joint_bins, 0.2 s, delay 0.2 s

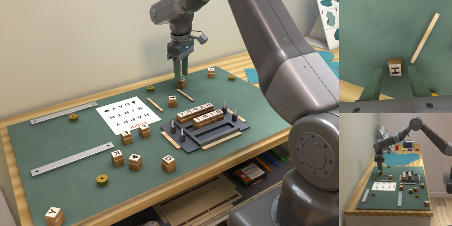R joints 4 61 52 0 67 146, 719 -113 64, 0 0 -100, -49 87 0, 42. Torso joints 482. Base. Camera -143 423 528, 74 -42 -52, -51 -86 -3

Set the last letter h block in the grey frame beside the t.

127 130 130 127 124 129 5 128 128 128 128
